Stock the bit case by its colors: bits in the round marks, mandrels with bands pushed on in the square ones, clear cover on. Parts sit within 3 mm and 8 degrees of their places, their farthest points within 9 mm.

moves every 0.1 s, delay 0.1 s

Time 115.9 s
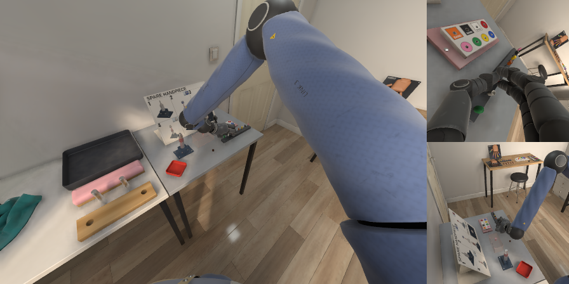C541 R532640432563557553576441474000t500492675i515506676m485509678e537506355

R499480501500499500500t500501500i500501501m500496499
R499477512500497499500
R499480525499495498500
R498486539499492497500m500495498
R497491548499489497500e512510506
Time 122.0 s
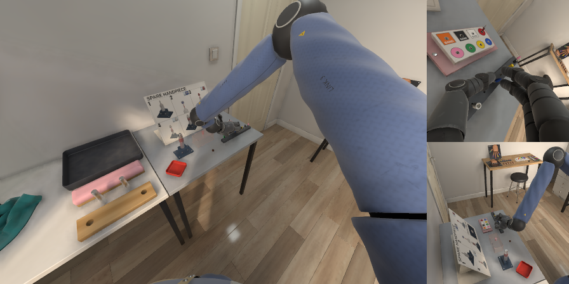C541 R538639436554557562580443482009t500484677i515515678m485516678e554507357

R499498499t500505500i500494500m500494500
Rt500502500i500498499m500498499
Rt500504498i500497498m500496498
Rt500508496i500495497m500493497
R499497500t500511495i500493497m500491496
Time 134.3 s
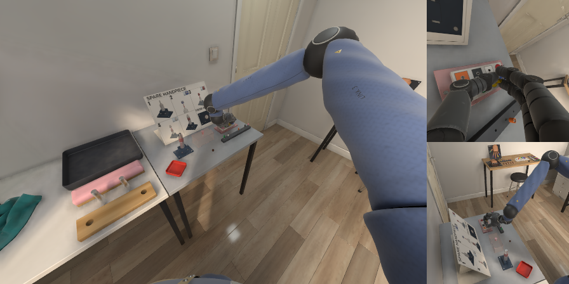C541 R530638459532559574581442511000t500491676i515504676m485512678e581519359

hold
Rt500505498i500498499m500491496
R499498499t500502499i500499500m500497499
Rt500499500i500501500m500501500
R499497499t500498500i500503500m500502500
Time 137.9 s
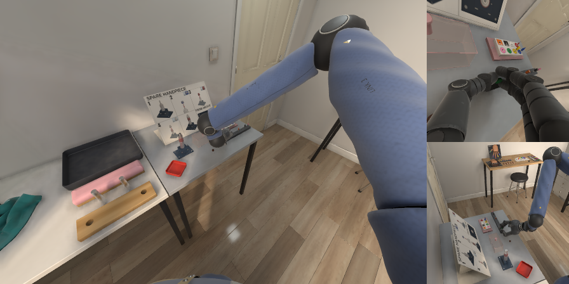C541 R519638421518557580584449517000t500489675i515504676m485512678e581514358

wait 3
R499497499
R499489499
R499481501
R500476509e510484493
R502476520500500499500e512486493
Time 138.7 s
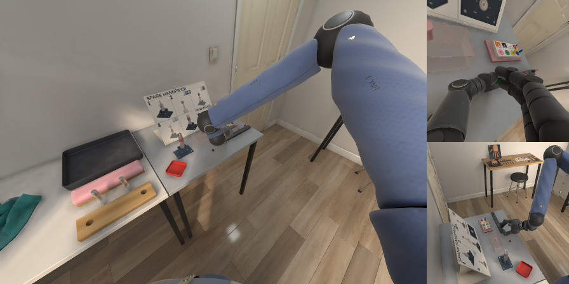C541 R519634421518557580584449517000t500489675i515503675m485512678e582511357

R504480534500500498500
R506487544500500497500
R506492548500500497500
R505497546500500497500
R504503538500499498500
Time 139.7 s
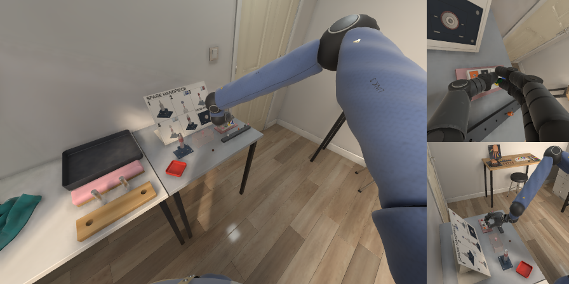C541 R524631453522556580580443517000t500489675i515503675m485512678e586514357

hold
hold
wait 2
R500501499
R500502499500500501500
R500502499
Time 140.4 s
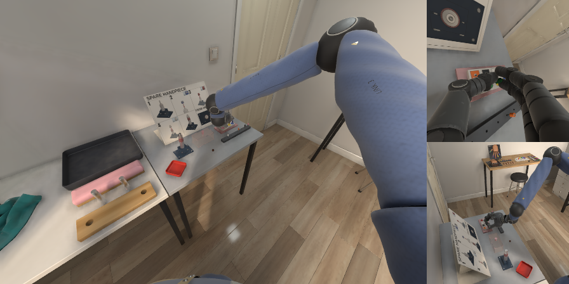C541 R524632454522556580580443517000t500489675i515503675m485512678e586515357

R500501499m500488495
R499502499
R499502499
R498501499
R499501499e506511502
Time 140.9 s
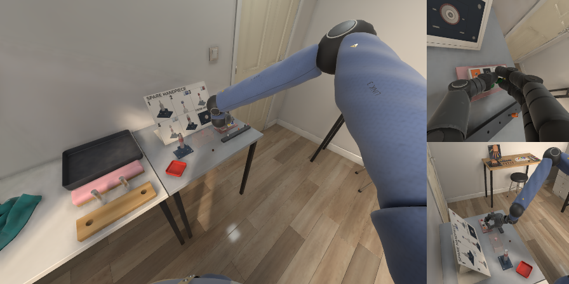C541 R524634454522556580581444517000t500489675i515503675m485512678e587516357

R499502499e510517503
R500504499e510519503
R499504499e506513502
R499505498
R498504499
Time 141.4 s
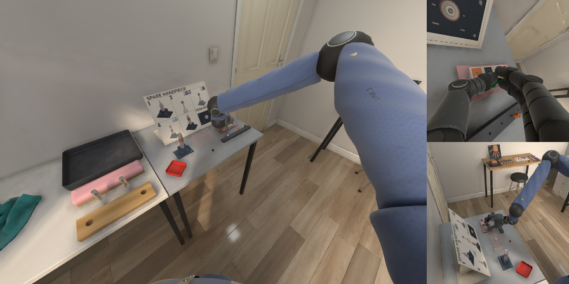C541 R524636454522556580581444517000t500489675i515503675m485512678e590521358

R498504499
hold
R499498499
hold
hold
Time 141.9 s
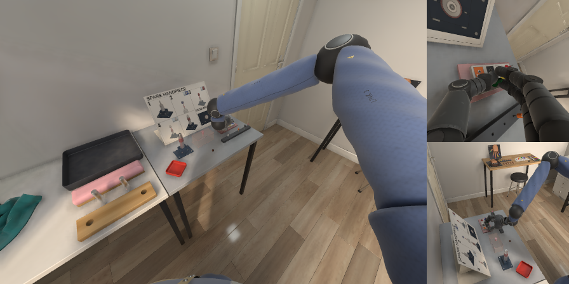C541 R524638454522556580581444517000t500489675i515503675m485512678e589523359

hold
hold
R499499499
Rt500505498m500490495
Rt500502500i500499500m500496499
R499498499t500499500i500501500m500501500
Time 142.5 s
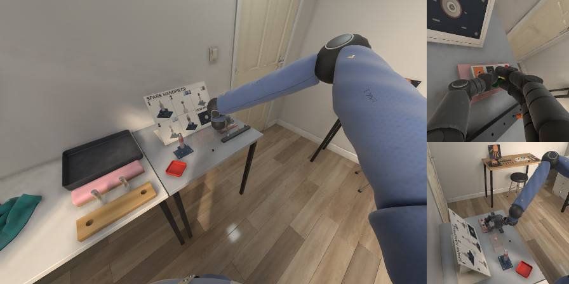C541 R524638454522556580581444517000t500489675i515503675m485512678e589523358

Rt500498500i500502500m500502500
R500498499t500497500i500504500m500503500
R500497499t500496500i500504500m500503500
R499495499
R498488496i500506501m500501500
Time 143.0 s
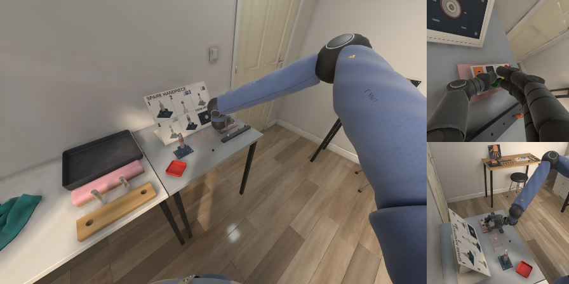C541 R524638454522556580581444517003t500486676i515506676m485515678e590522358

R498481492i500507502
R498477481t500499501i500507502
R499477469500500501500
R500483458t500499501i500503501
R502492452499500501500t500499500
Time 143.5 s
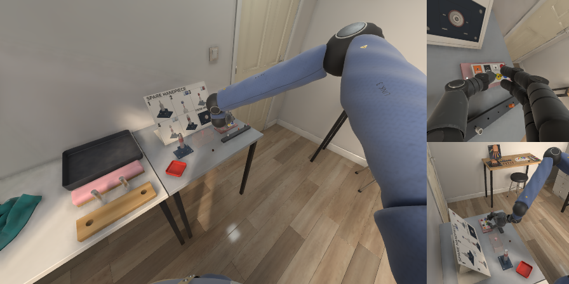C541 R524629446521556580581444518010t500483676i515514678m485516678e592516356

R501501452499499501500
R501508458
R500517473
R500522489e495514506
R500522499e498517506
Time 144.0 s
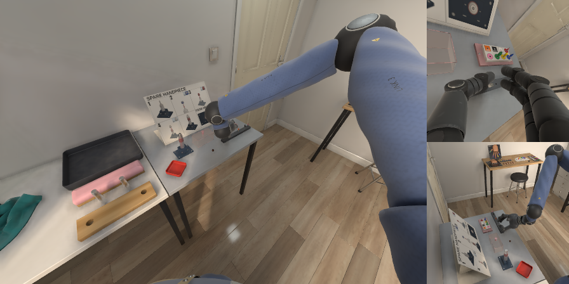C541 R524630426518557580582446519011t500482676i515516678m485516678e593514355

R500517502500500500500e501514504
R499510501
hold
R499499499
hold
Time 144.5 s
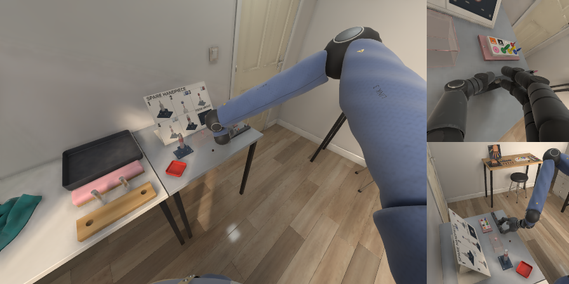C541 R525639426518557580582446519011t500482676i515516678m485516678e592519357

Rt500503500i500497500m500496500
R500498499t500505500i500495500m500494500
R501498499i500495500
Rt500505500i500495500m500494500
R500498498t500505500i500495500m500495500
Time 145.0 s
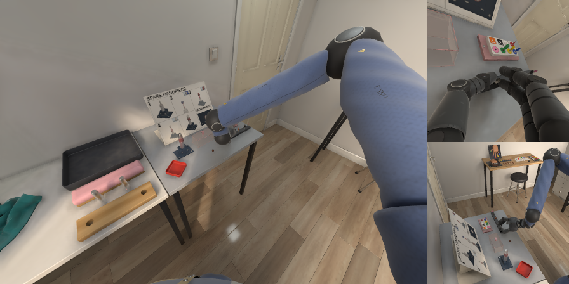C541 R525638426518557580582446519003t500487677i515511678m485512679e593519357

Rt500503498i500498499m500496498
Rt500507496i500496497m500493496
Rt500510494i500494496m500490494
R499498500t500509496
R499490500m500489496
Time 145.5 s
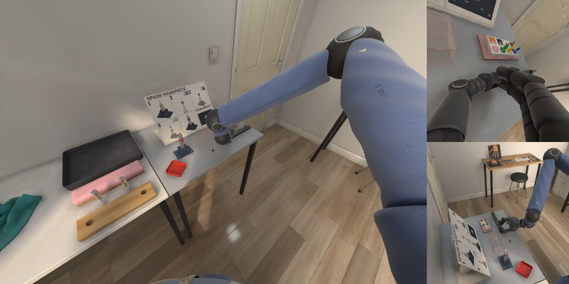C541 R525638426518557580582446519000t500490675i515505675m485511678e593519357

R499479502
R498473513499499500500
R498473528499497499500
R499477542498495498500
R499483550498494497500e515496494
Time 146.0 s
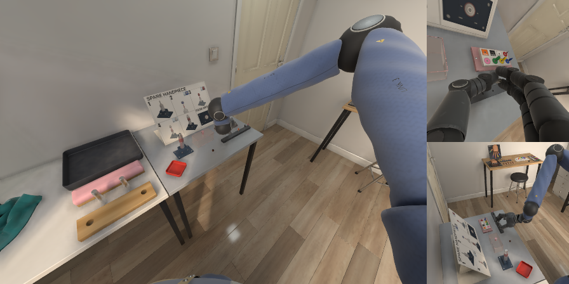C541 R525628434517558580581445522000t500490675i515504675m485511678e597514354

R498489554498494497500
R497494554499494497500
R498503545499494498500
R499513534499495499500
R500518520
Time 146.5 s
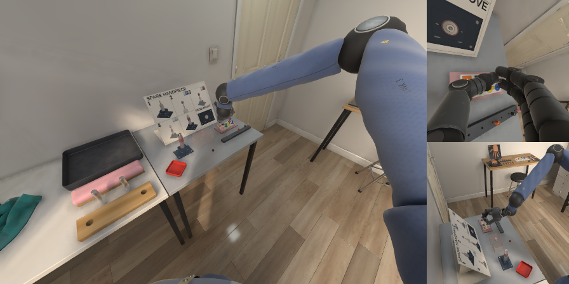C541 R525626460513560579576443531000t500490675i515504675m485511678e599514353

R499517509
R498511501501499500500
hold
hold
hold
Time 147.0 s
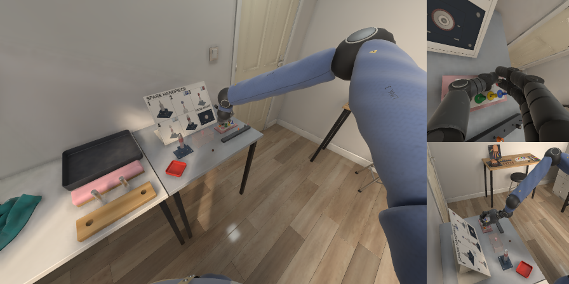C541 R525632464512560579575442533000t500490675i515504675m485511678e599519355

hold
Rm500488495
R500501500
R500503500
R500503500
R499502499
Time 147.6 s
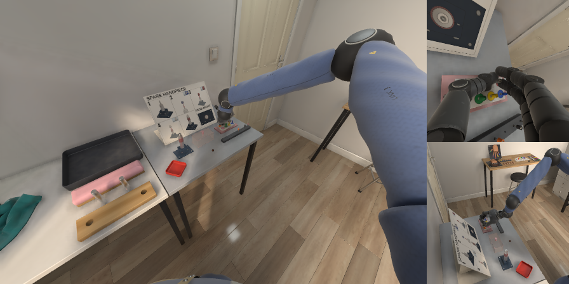C541 R526633464512560579575442533000t500490675i515504675m485511678e599520355

R499501499
R499501499
R499501499
R499502499
R499503499
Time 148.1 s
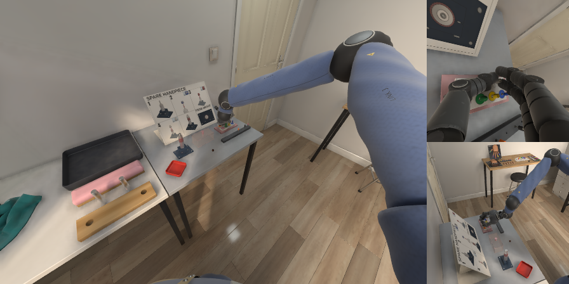C541 R526635464512560579575442533000t500490675i515504675m485511678e599521355

R499504499
R499504499
R499504499
R499503499t500506498m500488494
R499503499
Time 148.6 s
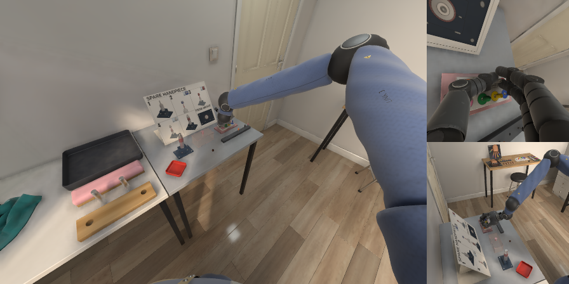C541 R526637464512560579575442533000t500490675i515504675m485511678e598522356

hold
R499498499
hold
hold
hold
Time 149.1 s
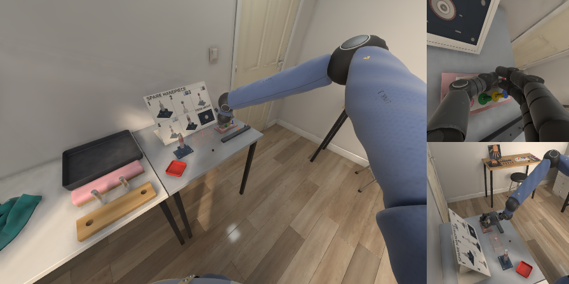C541 R526638464512560579575442533000t500490676i515504675m485510678e598523356

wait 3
Rt500503499i500499500m500494498
R499498499t500499500i500501500m500501500
Rt500498500i500502500m500502500
Rt500497500i500503500m500502500
R499497499t500496500i500504500m500503500
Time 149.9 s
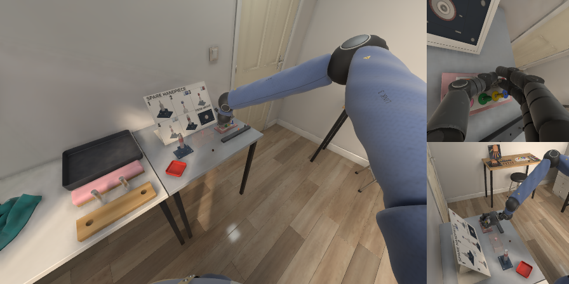C541 R526638464512560579575442533000t500488676i515505675m485512678e598523356

R499494499i500504500
R499486497
R502477495500501500500t500498501i500505502
R510471490500506501500i500505503m500501500
R518471486501512501500i500505502
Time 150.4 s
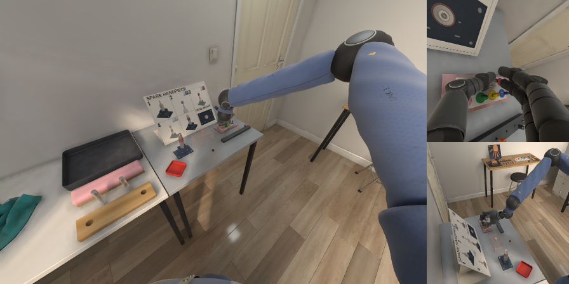C541 R526633463512560579575442532006t500484676i515510675m485515678e599520355

R526479483502516501500t500499500i500504501
R531489482502519501500
R534497483502520501500
R533502484502521501500e485505506
R534508485502521501500e476497506
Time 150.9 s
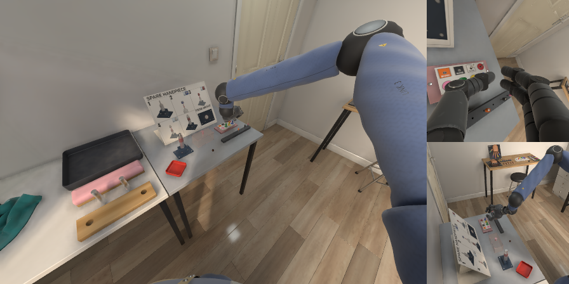C541 R540624455530558575583445510011t500483677i515516678m485516678e599516354

R532512488502520501500e467489505
R526519493502515500500e468495506
R516524498501509500500e480508507
R509525501
R505519503
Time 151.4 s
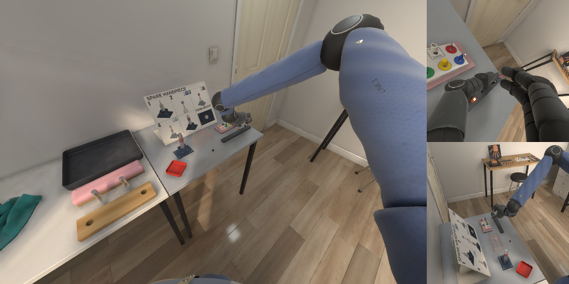C541 R555633450548557566583447485011t500483677i515516678m485516678e588514357

R501509501
R498502499
hold
hold
R500499499t500504500i500497500m500495500
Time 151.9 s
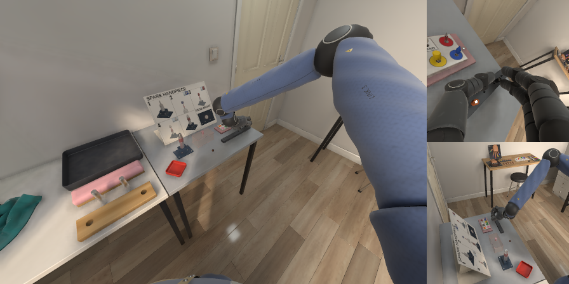C541 R556638451549557566583447484011t500483677i515516678m485516678e587518358

R501499499t500505500i500496500m500494500
Rt500505500
Rt500505500i500496500m500494499
Rt500499500i500496500m500499499
Ri500496500
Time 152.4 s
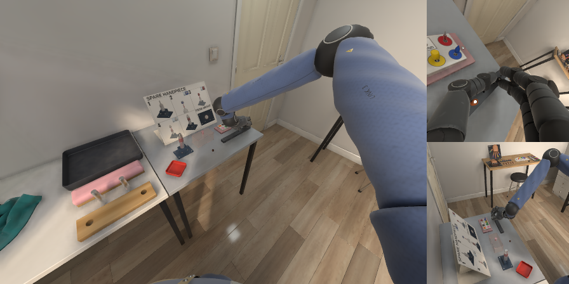C541 R557639451549557566583447484002t500487677i515512678m485511679e587518358

Rt500502499i500501500m500498499
R499496499t500508498i500499499m500495499
R499488499t500512496i500496498m500492498
R497478500t500513495i500493497m500489496
R489471501500496499500t500510495m500488494
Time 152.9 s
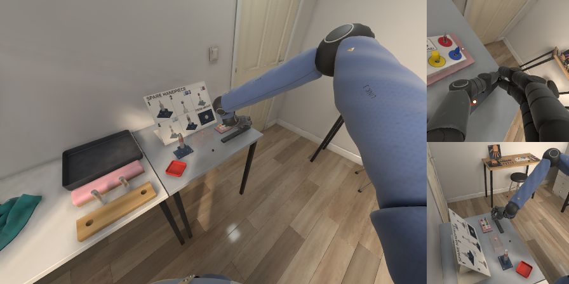C541 R557637451549557566583447484000t500490676i515509677m485512679e587517357

R480470502500491498500i500496498m500486494
R470477504500485498500t500509496
R464485506499482498500i500497499m500487495
R461493506499481498500e518506498
R461497507499480498500e522513499
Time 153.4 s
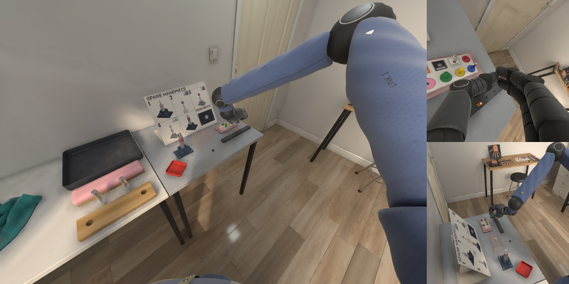C541 R545625453538557573583444500000t500491676i515505675m485511678e589508354

R461502507500480499500
R462503507500480499500
R464507505500481499500
R469512504500484499500
R479516503500489499500
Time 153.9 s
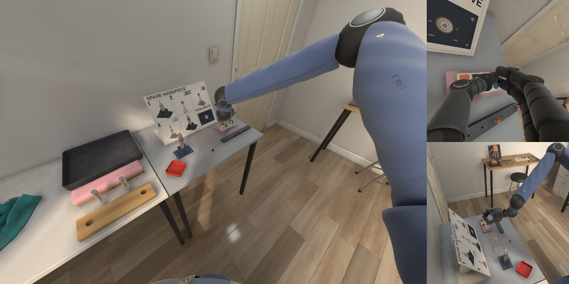C541 R525626458514557581576441528000t500491676i515504675m485511678e595511353

R489515502500494500500
R496510500
hold
R499499498500499500500
hold
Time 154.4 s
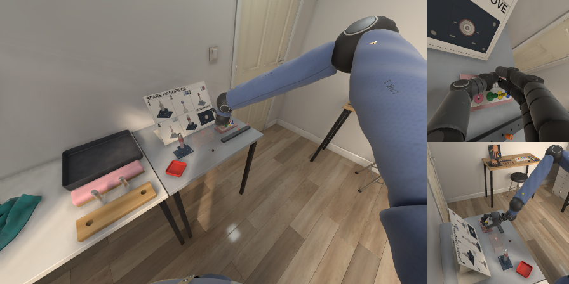C541 R519633459506557582573441535000t500491676i515504675m485511678e595514354

hold
hold
R500501500501500500500
R501503499503500501500
R501503499
R500502499501500500500
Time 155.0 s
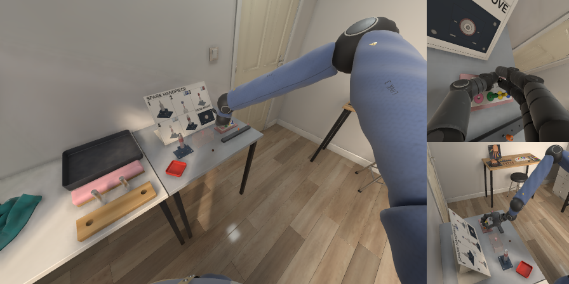C541 R520633459505555583573441535000t500491676i515504675m485511678e596515354

R498501499
R498501499
R499501499
R499501499
R499502499
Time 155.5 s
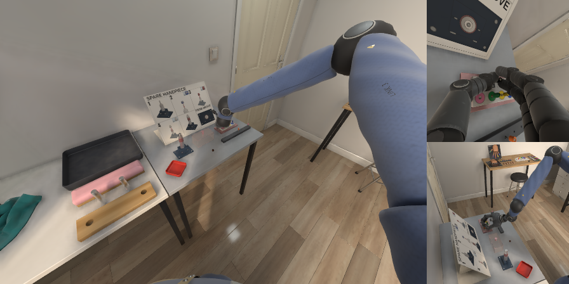C541 R520635459505555584573440534000t500491676i515504675m485511678e596516355

R499503499
R499504499
R499504499
R499504499
R499504499
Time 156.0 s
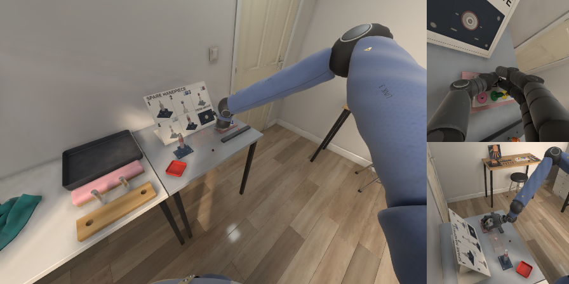C541 R520637459505554584573441534000t500491676i515504675m485511678e596518355

hold
hold
R499498499t500508497m500486494
hold
hold
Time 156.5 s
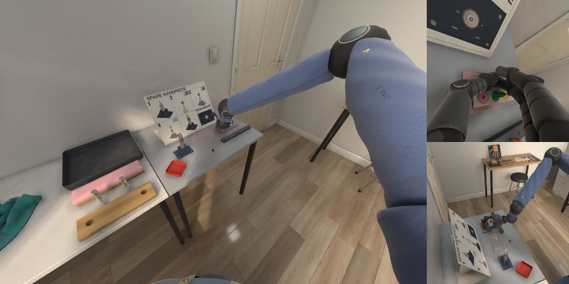C541 R520638459505554584573440534000t500491676i515504675m485511679e596518356

hold
hold
hold
Rt500504498i500499499m500493497
Rt500501500i500499500m500499500
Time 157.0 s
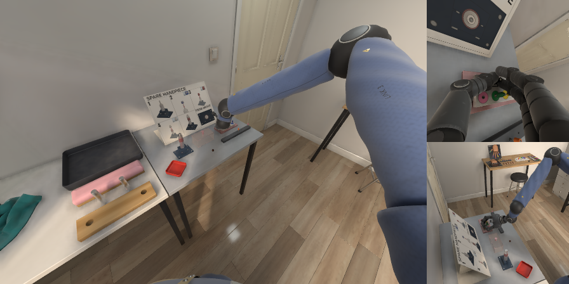C541 R520638459505554584573440534000t500491676i515504675m485511678e596518356

Rt500498500i500502500m500501500
R500498500t500497500i500503500m500503500
Rt500496500i500505500m500503500
Rt500494500i500506501m500505499
R499499499t500493500i500507502
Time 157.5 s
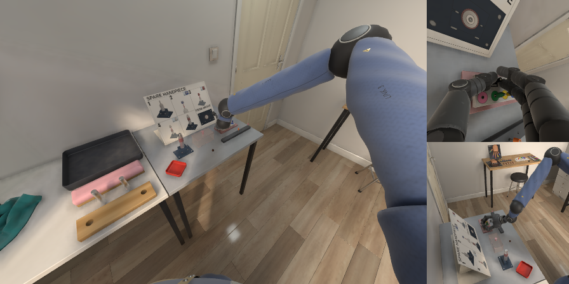C541 R520638459505555584573441534000t500488676i515507675m485514679e596518355

Rt500493501i500506502m500501500
Rt500493501
Rt500493502i500503501m500499500
Rt500493502
Rt500493502
R498499498t500492502
R498498498t500492503
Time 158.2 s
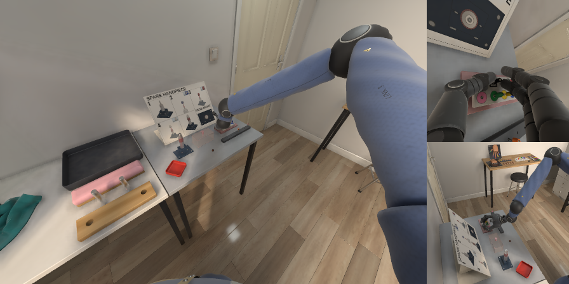C541 R520637459505554584573440534009t500484675i515515678m485516678e596518356

R499493497
R500483495
R505475490500502500500
R514470482500506501500t500503499
R525476474499510502500t500505499
